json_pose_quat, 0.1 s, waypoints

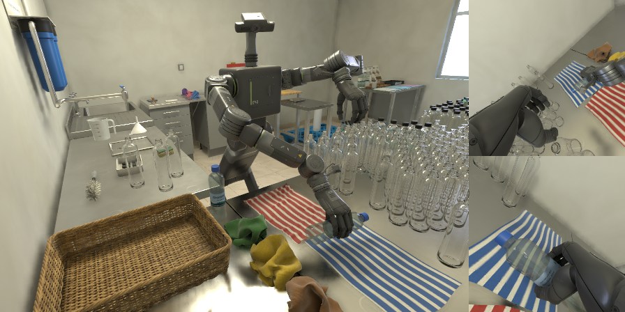R 658 -172 58, 14 -2 -99, 98 -15 14, 45, tips 16 13 124, 20 74 126, 4 72 126, -13 74 121, -28 74 109. L 504 52 363, 0 0 -100, -98 22 -1, 46, tips 15 -17 124, 21 -77 125, 4 -77 125, -13 -77 122, -28 -79 109. Base. Camera 1023 -813 604, -77 52 -38, 57 82 -4
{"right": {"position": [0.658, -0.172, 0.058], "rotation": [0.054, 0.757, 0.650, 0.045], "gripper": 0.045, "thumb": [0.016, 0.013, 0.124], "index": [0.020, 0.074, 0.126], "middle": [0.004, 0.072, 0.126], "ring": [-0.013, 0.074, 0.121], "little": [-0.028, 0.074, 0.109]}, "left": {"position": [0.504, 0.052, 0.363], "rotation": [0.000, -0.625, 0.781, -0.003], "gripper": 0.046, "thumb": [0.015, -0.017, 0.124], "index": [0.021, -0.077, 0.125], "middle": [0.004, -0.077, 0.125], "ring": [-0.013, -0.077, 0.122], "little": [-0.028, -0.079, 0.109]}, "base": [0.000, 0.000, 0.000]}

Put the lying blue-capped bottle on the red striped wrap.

{"right": {"position": [0.618, -0.176, 0.065], "rotation": [0.052, 0.758, 0.649, 0.045], "gripper": 0.030, "thumb": [0.014, 0.045, 0.117], "index": [0.020, 0.055, 0.121], "middle": [0.005, 0.060, 0.122], "ring": [-0.013, 0.070, 0.121], "little": [-0.026, 0.072, 0.109]}, "left": {"rotation": [0.001, -0.625, 0.781, -0.003], "gripper": 0.045, "index": [0.021, -0.078, 0.125], "middle": [0.004, -0.078, 0.125], "little": [-0.027, -0.079, 0.109]}}
